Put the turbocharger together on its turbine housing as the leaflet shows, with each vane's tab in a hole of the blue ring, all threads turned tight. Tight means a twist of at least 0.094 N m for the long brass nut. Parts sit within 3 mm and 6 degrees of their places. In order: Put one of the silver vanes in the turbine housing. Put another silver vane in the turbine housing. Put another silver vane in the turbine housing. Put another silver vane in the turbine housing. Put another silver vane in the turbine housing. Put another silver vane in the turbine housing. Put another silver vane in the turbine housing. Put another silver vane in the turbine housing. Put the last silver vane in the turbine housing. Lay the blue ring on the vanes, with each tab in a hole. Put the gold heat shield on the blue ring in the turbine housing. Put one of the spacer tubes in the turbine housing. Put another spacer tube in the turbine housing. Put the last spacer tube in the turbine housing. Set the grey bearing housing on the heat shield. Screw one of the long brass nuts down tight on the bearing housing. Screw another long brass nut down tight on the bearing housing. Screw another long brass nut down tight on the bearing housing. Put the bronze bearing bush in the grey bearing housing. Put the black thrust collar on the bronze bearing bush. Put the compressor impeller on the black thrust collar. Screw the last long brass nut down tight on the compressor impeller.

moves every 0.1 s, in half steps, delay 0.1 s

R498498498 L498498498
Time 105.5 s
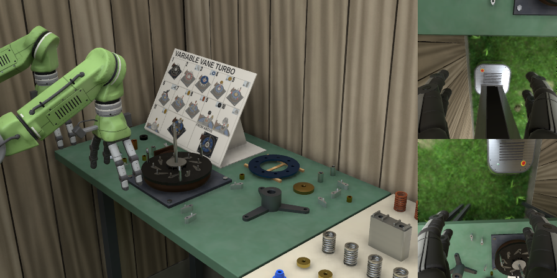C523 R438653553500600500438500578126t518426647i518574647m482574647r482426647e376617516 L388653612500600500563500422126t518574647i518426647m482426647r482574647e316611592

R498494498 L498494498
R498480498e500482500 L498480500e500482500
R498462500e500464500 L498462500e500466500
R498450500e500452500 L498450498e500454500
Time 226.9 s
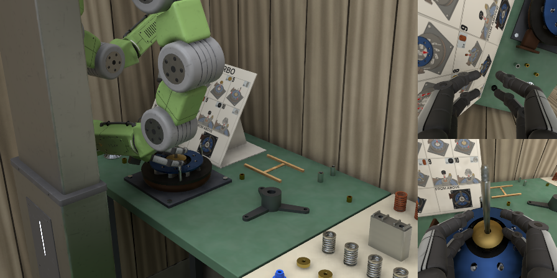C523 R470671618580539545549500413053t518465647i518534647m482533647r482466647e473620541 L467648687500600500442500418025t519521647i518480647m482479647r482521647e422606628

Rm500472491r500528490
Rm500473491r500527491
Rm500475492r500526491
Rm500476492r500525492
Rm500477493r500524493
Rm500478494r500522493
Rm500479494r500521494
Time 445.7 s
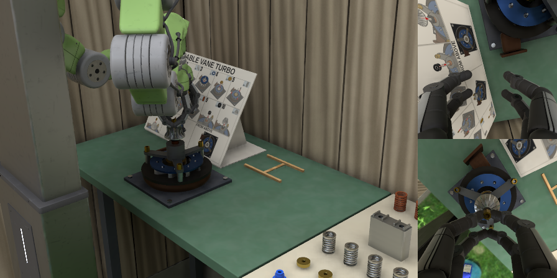C523 R470646614500600500600500505007t518489646i518511646m482505643r482495643e466600538 L470658669500600500409500459053t518534647i518466647m482466646r482534647e414608618

R492500499500548500500
R484500501500596500500
R482500504500620500500
R485500507500622500500t501521490i499470483r500522487
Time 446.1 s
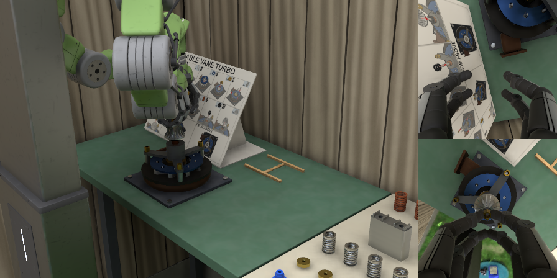C523 R467647614500600500588500453007t518489646i518511646m482505643r482495643e466603539 L470658669500600500409500459053t518534647i518466647m482466646r482534647e414608618

R487500511500622500500i499470483
R489500513500622500500i499470483
R493500515500622500500i499470483m500478487e500510520
R497500516500622500500t500520490i499471484m500479488r500521488e500500520
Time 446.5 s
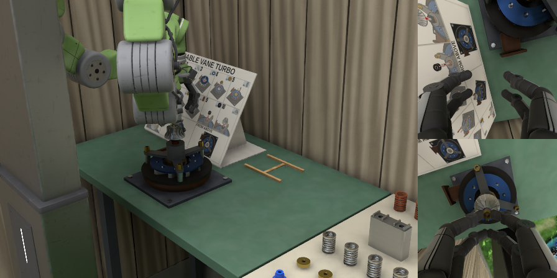C523 R465647617500600500520500402007t518489646i518511646m482505643r482495643e466607543 L470658669500600500409500459053t518534647i518466647m482466646r482534647e414608618

R501500516500622502500t500519490i499472485r500520488e500496518
R505500516500622502500i499473486m500480489r500519489e501498516
R509500513500622500500t500518491i499473486e501500514
R511500511500620500500i499473486e501500512
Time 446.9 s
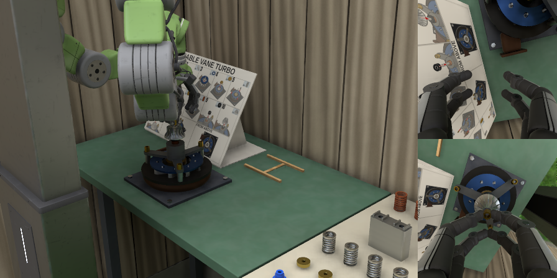C523 R466647621500600500438500421007t518489646i518512646m482505644r482495643e466606547 L470658669500600500409500459053t518534647i518466647m482466646r482534647e414608618

R515500507500620500500i499473486e503500508
R516500505500622500500i499473486m500481489e503502506
R518500500500622500500i499473486r500519490e502504502
R518500496500622500500t501518491i499473486e504502498
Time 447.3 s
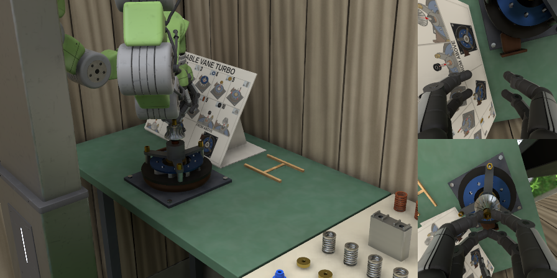C523 R469647623500600500400500496007t518489646i518512646m482505643r482495643e467606549 L470658669500600500409500459053t518534647i518466647m482466646r482534647e414608618

R517500492500622500500i499473486e503500494
R515500489500622500500i499474486e503502492
R513500485500622500500i499474486e501502488
R511500483500622500500i499474486m500481490r500518490e501502486
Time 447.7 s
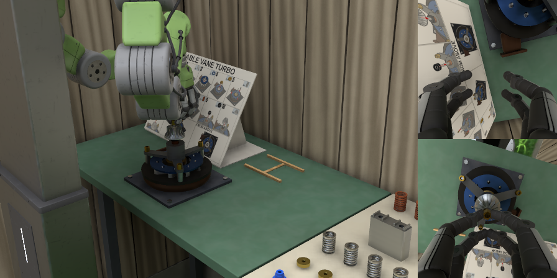C523 R473647621500600500433500574007t519489646i518512646m482505643r482495644e467606547 L470658669500600500409500459053t518534647i518466647m482466646r482534647e414608618

R506500481500622500500i499474487e500500482
R502500480500622500500i499474487e498502482
R498500480500620500500i499474487e498502482
R494500480500620500500i499474487m500482490e498506482
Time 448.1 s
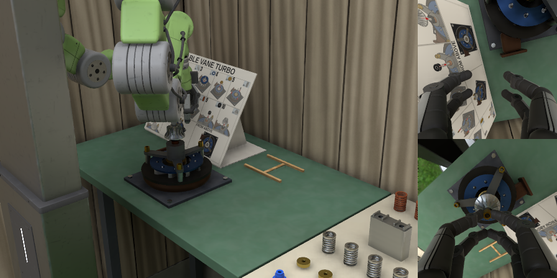C523 R474647617500600500513500599007t519489646i518512646m482505644r482495644e467607544 L470658669500600500409500459053t518534647i518466647m482466646r482534647e414608618

R490500481500622500500t500517492i499474487
R488500483500614500500
R491500491500574500500
Ri499475487r500517490
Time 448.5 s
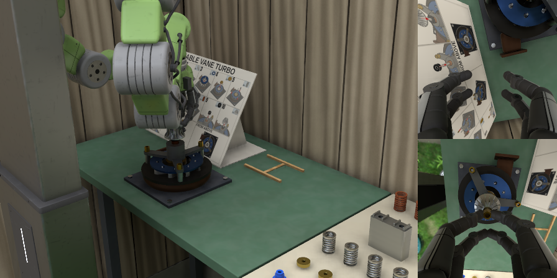C523 R472647615500600501577500564007t519489646i518512646m482505644r482495644e467610542 L470658669500600500409500459053t518534647i518466647m482466646r482534647e414608618

hold
hold
R500500498500496500500t500509497i499487495m500491496r500509496
R500500500500486500500t500501500i500499500m500499500r500500501
